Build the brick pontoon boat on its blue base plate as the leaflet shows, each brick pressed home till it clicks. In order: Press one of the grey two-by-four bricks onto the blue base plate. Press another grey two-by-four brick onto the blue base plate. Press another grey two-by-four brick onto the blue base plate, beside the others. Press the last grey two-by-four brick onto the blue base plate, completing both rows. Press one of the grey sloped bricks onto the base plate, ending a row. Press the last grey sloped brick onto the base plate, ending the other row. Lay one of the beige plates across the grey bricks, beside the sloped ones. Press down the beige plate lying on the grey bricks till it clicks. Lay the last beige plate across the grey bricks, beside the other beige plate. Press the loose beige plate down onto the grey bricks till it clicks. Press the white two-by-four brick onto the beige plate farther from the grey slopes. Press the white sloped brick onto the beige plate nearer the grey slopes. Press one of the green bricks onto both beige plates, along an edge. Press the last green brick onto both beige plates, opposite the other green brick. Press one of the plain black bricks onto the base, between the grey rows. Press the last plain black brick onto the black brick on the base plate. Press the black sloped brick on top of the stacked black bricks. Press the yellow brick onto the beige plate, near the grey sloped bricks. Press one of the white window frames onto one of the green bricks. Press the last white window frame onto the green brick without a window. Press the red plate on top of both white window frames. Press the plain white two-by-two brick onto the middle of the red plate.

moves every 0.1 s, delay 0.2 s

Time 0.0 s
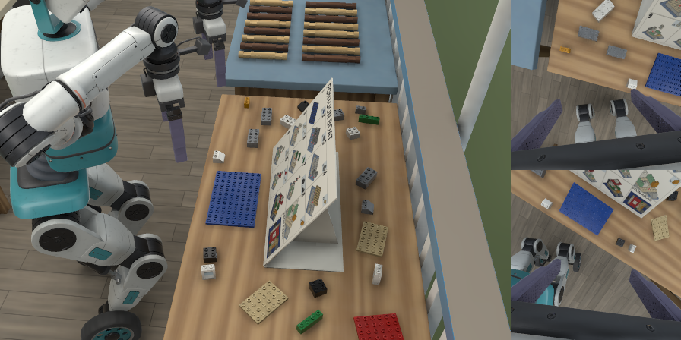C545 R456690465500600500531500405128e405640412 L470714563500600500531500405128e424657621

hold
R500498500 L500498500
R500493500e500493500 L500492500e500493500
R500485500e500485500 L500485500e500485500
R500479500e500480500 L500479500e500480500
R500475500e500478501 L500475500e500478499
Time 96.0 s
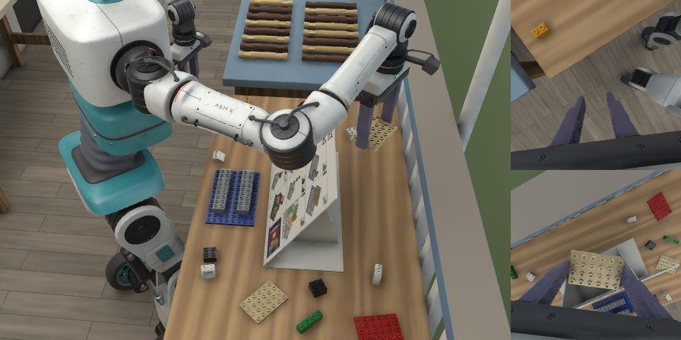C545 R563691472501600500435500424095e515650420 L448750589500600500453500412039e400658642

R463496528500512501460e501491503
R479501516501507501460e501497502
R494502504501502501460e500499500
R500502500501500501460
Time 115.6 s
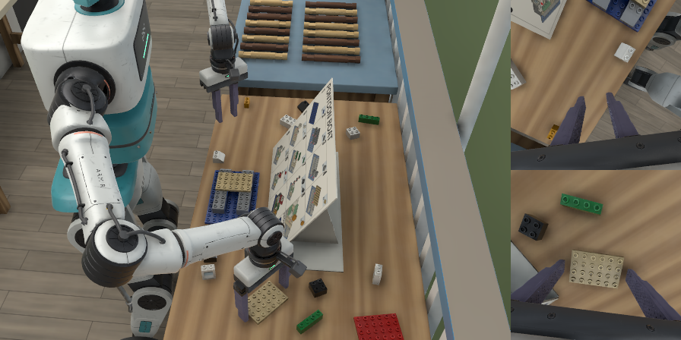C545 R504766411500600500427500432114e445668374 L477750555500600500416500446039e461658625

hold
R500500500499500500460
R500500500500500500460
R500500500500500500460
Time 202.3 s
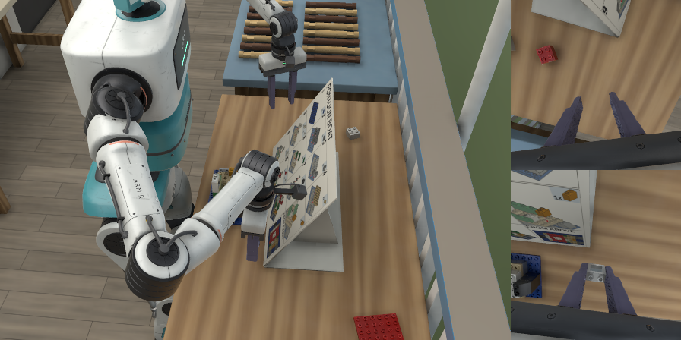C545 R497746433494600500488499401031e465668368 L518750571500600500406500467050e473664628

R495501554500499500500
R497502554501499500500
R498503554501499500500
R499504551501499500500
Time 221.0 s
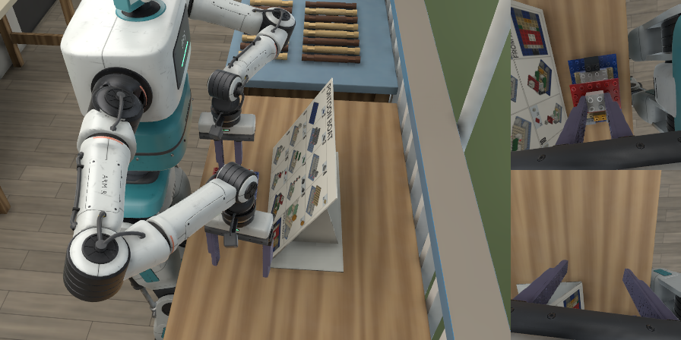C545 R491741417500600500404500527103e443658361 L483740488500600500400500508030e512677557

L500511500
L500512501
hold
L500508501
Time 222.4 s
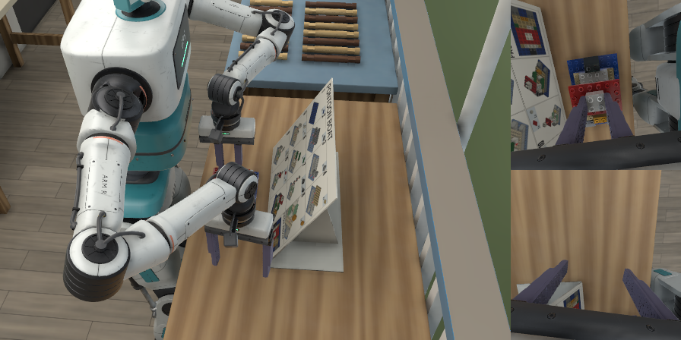C545 R491741417500600500404500527103e443658361 L483742488500600500400500508030e512678557

L500500500
hold
L500493500
L500482500
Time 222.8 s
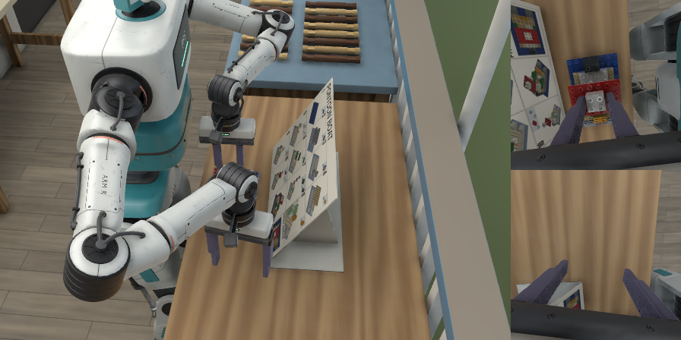C545 R491741417500600500404500527103e443658361 L483742488500600501400500508039e512678557

L501474507500500500520
L503471519
L507475533500500500540
L509483545500500500540
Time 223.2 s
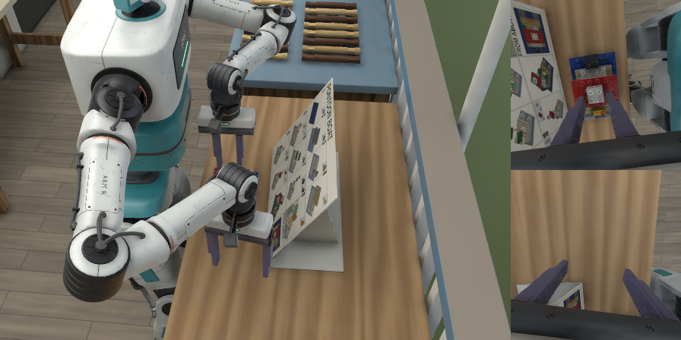C545 R491741417500600500404500527103e443658361 L483734490500600500400500508039e513675557

L510490552500500500540
L510495554501500501531
L511499554
L511502554
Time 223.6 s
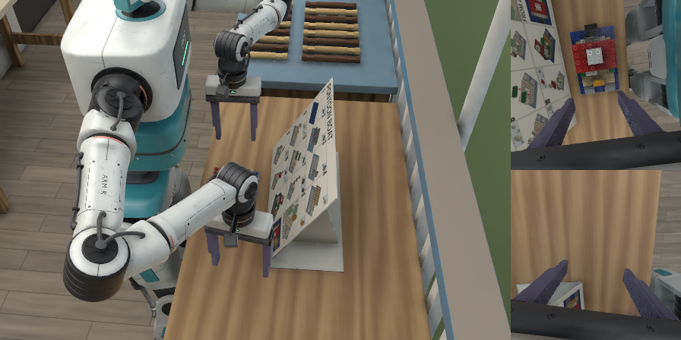C545 R491741417500600500404500527103e443658361 L487727510500600499400501508079e512670577

L509504551
L508507547
L508509539
L506510529
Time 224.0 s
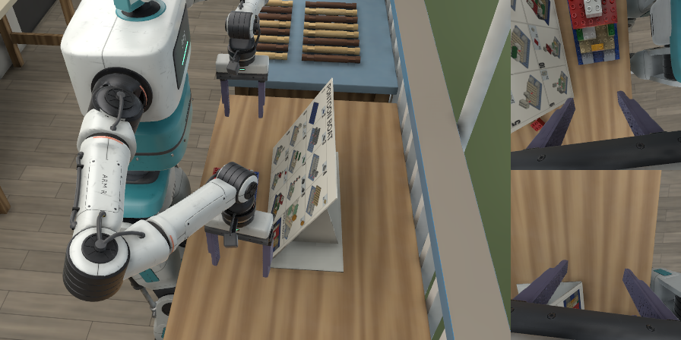C545 R491741417500600500404500527103e443658361 L491728533500600500400500508079e499668605

L503508518
L501503507
hold
L501500500
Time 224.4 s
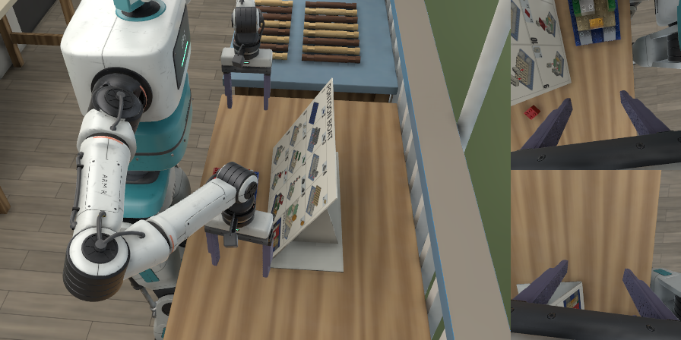C545 R491741417500600500404500527103e443658361 L493731544500600500400500508089e486667619

hold
hold
hold
hold
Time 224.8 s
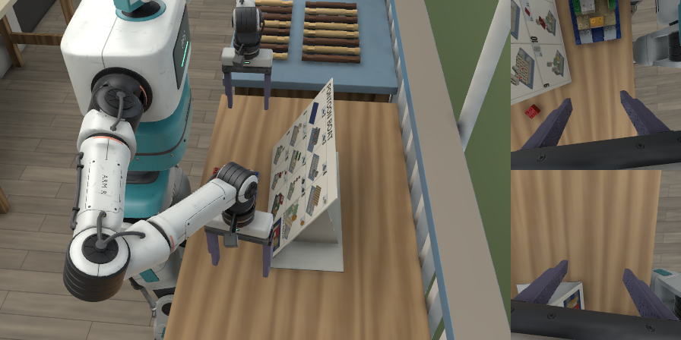C545 R491741417500600500404500527103e443658361 L494731545500600500400500508089e486667619

hold
hold
hold
hold
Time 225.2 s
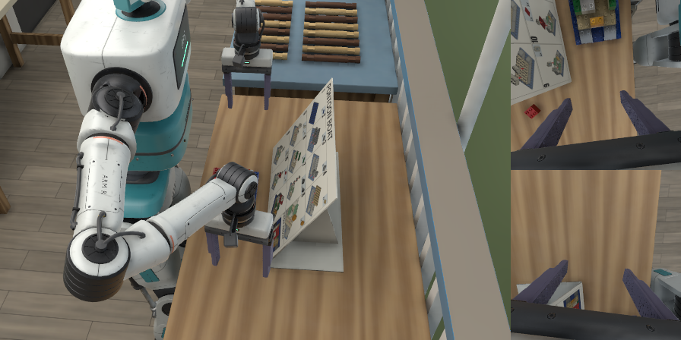C545 R491741417500600500404500527103e443658361 L494731545500600500400500508089e486667619

done
